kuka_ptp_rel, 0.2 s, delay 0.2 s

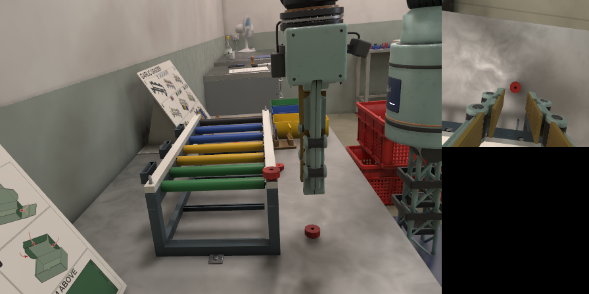R joints -57 54 84 0 42 57, 524 749 124, 0 -1 -100, 0 100 -1, 39. Torso joints 235. Base. Camera 599 1302 372, 13 -94 -32, -99 -10 -9

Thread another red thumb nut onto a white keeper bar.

PTP_REL {A1 0.01, A2 0.80, A3 0.16, A4 0.01, A5 -1.22, A6 -0.64}
